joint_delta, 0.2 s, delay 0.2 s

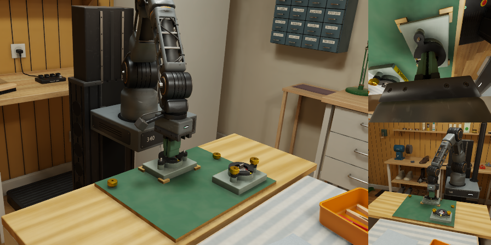R joints 27 20 118 -1 42 -115, 408 -179 66, -1 -1 -100, -100 2 1, 3. Torso joints 478. Base. Camera 1051 -854 482, -63 70 -33, 73 68 6

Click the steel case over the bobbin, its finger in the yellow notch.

R500499500500501500497 B500500500
